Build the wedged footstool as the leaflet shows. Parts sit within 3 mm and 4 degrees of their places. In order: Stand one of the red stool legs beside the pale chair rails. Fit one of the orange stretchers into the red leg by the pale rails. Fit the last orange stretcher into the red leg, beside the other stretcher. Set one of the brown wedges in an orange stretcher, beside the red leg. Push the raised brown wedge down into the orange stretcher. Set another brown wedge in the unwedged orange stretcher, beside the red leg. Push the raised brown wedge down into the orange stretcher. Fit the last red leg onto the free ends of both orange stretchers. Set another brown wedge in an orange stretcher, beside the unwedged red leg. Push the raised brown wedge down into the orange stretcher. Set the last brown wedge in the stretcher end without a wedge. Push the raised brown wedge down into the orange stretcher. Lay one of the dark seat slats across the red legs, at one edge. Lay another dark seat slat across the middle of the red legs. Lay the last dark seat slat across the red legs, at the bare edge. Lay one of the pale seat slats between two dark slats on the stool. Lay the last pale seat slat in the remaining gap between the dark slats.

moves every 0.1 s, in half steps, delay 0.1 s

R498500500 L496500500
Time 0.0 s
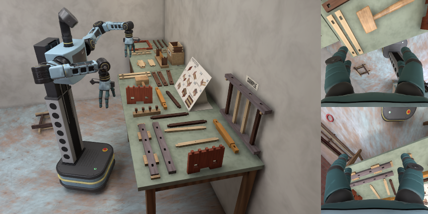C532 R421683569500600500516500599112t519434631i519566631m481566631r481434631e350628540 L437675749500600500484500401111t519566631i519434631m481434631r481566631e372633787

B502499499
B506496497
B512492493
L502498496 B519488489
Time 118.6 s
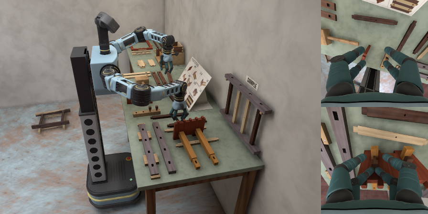C532 R528717568502600492595501530034t518475631i519525631m481508631r481491631e475647519 L510677664494599511545512411042t519529631i519471631m481471631r481529631e464628717

R496518502
R496526502500502498500
R496530502
R496532502
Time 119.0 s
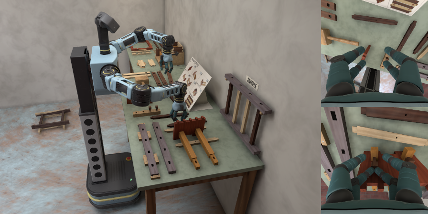C532 R528720568503600492596500529034t518475631i519525631m481507630r481491631e475647519 L509677665495599511545512411042t519529631i519471631m481471631r481529631e464627717

R496538502m500502502
R498538500m500505503r500502499
R498536500r500503499
R498528500m500506504
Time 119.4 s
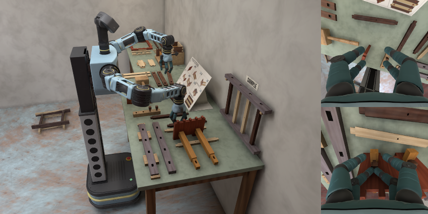C532 R528724568503600492596500529034t518475631i519525631m481506630r481491631e476649520 L509677665495599511545512411042t519529631i519471631m481471631r481529631e464628717

Rm500507504r500504499
Rm500508504
hold
hold
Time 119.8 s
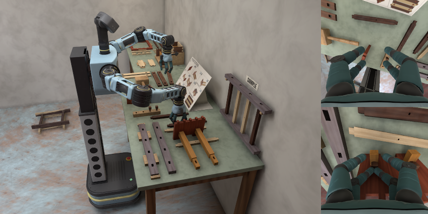C532 R528725568503600491596499529034t518475631i519525631m481506630r481492631e476649520 L509677665495599511545512411042t519529631i519471631m481471631r481529631e464628717

R496490502m500502501r500500499 L495492518
R494464506m500501500r500500499 L493484541
R493422517t500499500i500501500r500499500e498470500 L485472573
R486384533t500492500i500508500m500515500r500485500 L477460602
R472366554500494500500t500491500i500509500m500523501r500477501 L471452626e437490575
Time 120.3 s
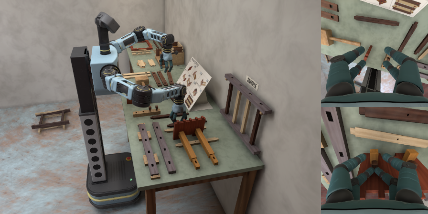C532 R528717570503600492596500529038t518472631i519527631m481510630r481489631e475646519 L508674673495599511545512411042t519529631i519471631m481471631r481529631e459627724

R457372575500486502500t500496500i500505500r500480500 L470446638e431488573
R439404599500472502500i500501500m500513500 L471448636e424478565
R422438618502460504500 L475452626e430482555
R409466631502450504500t500501500 L477460604
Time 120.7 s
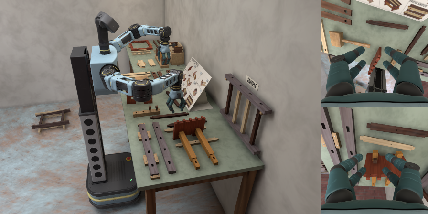C532 R522701581503600493593500537047t518468631i519532631m481529631r481470631e478640523 L505667691495599511545512411042t519529631i519471631m481471631r481529631e448625735

R401480637502444504500 L482470579
R398486640502444504500 L487480549
R398490640502442504500
R398492640502442506500
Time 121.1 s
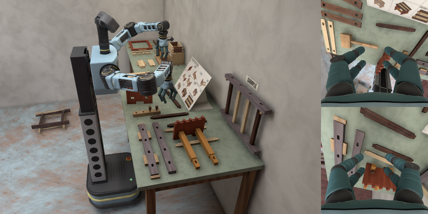C532 R506697605504600494576501565047t518469631i519531631m481531631r481469631e486637534 L502662704495599511545512411042t519529631i519471631m481471631r481529631e443624739

R398492640504442506500 L498498502
R396492642504442506500
R396490642504444504500e536488638
R396490642504444504500e526488645
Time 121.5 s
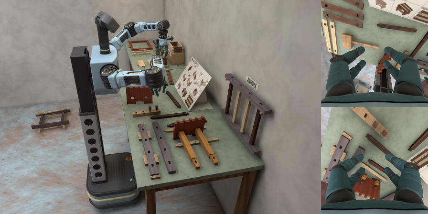C532 R492696624503600496557502582047t518469631i519531631m481531631r481469631e493635553 L502662704494599511545512411042t519529631i519471631m481471631r481529631e443624739

R396490642504444504500e514490649
R396490642504442506500e503496652
R396492640504442506500
R397494638504442504500
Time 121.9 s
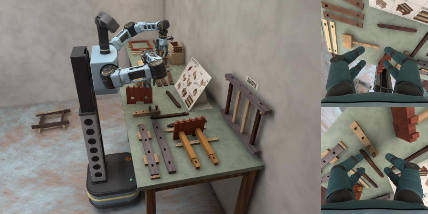C532 R475695648502600497526502597047t518469631i519531631m481531631r481469631e495633576 L502662704494599511545512411042t519529631i519471631m481471631r481529631e443624739

R401500633504446504500
R414524614504454504500
R432550589504464504500
R456564555504476502500
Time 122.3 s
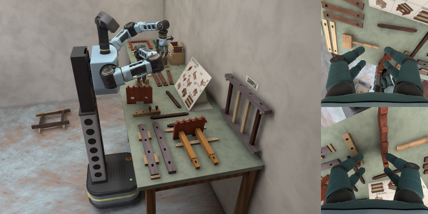C532 R463696665500600498503502600047t518469631i519531631m481531631r481469631e490636597 L502662704494599511545512411042t519529631i519471631m481471631r481529631e443624739

R476564528
R489546509
hold
hold
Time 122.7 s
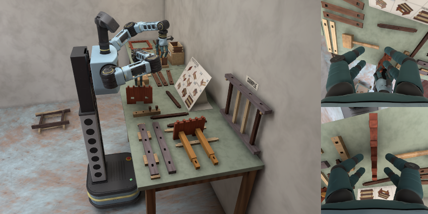C532 R459705671500600499495501600047t518469631i519531631m481531631r481469631e489640601 L502662704494599511545512411042t519529631i519471631m481471631r481529631e443624738

R498504498
hold
hold
hold
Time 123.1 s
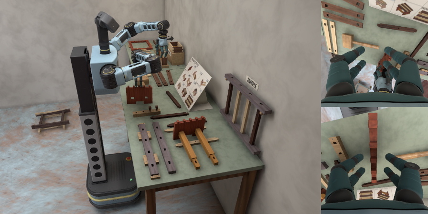C532 R459706671500600500495500600047t518469631i519531631m481531631r481469631e489640601 L502662704494599511545512411042t519529631i519471631m481471631r481529631e443624739

hold
R498498498
L498498496
R498498496
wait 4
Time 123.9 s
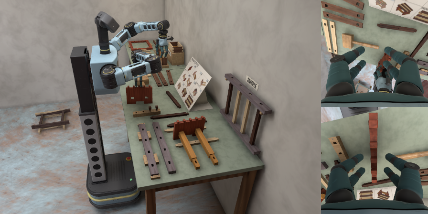C532 R459706670500600500495500600047t518469631i519531631m481531631r481469631e489640601 L502662704494599511545512411042t519529631i519471631m481471631r481529631e443624738

R498518498
R498538498
R500560498
R500574496
R500584496
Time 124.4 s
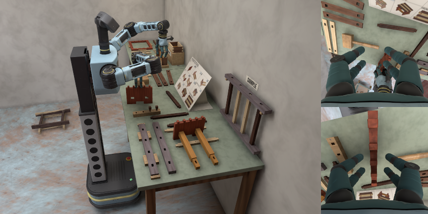C532 R459712671500600500495500600047t518469631i519531631m481531631r481469631e489643602 L502662704495599511545512411042t519529631i519471631m481471631r481529631e443624738

R498586496
R498576496502500500500
R498562498
R500540498
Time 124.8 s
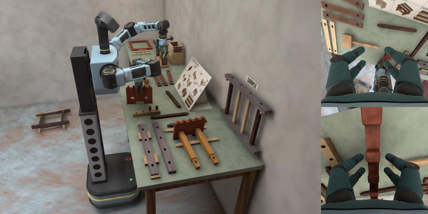C532 R459724670500600500495500600047t518469631i519531631m481531631r481469631e488649603 L502662704494599511545512411042t519529631i519471631m481471631r481529631e443624738

hold
hold
R498502496
hold
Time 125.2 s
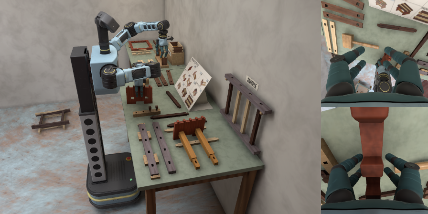C532 R459728670500600500495500600047t518469631i519531631m481531631r481469631e488651603 L502662704494599511545512411042t519529631i519471631m481471631r481529631e443624738

hold
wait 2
Rt500512500i500488500m500488500r500512500
hold
Rt500512500i500488500m500488500r500512500
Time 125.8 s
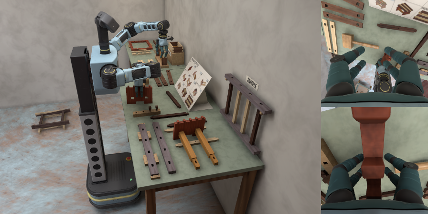C532 R459728670500600500495500600030t518477631i519524631m481523631r481476631e488651603 L502662704494599511545512411042t519529631i519471631m481471631r481529631e443624738

Rt500511500i500488500m500488500r500512500
Rt500508497i500489496m500489496r500511496
Rt500517492i500474488m500475488r500526488
Rt500525485i500463475m500463475r500537475
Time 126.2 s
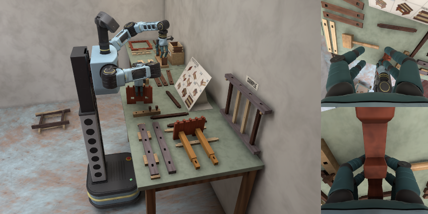C532 R459729670500600500495500600013t518486630i519515630m481515630r481486630e488651603 L502662704494599511545512411042t519529631i519471631m481471631r481529631e443624738

Rt500527484i500461472m500461472r500539472
R498488498t500526485r500538473
R498470498
R498444498
